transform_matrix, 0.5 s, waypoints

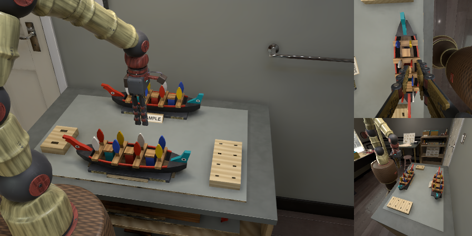R 437 -183 301, 0 0 -100, -100 2 0, 18. Base. Camera -439 -461 966, 79 14 -59, 16 -99 -1
matrix: -0.018 -1.000 -0.003 0.437 -1.000 0.018 -0.003 -0.183 0.003 0.003 -1.000 0.301; gripper: 0.018
base: 0.000 0.000 0.000

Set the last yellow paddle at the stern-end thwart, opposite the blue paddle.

matrix: -0.018 -1.000 -0.006 0.437 -1.000 0.018 0.004 -0.169 -0.004 0.006 -1.000 0.294
